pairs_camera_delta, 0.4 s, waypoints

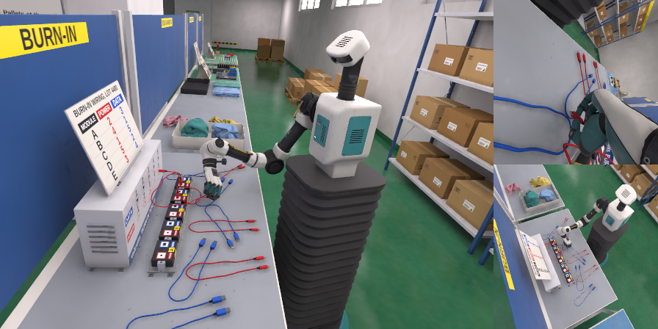R -174 153 1330, -42 90 9, 67 37 -64, 0, tips 18 40 104, 18 60 107, 7 45 63, -10 42 56, -22 42 51. Base. Camera 1619, 8 -89 -44

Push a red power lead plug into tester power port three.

position x=-7 y=-88 z=-12 rotation rx=+3.1 ry=+19.8 rz=+7.5 thumb thumb_x=+2 thumb_y=+13 thumb_z=-8 index index_x=+3 index_y=-14 index_z=-8 middle middle_x=+0 middle_y=+0 middle_z=+0 ring ring_x=+0 ring_y=+0 ring_z=+0 little little_x=+0 little_y=+0 little_z=+0 | base forward=+0 left=+0 turn_left=+0.0
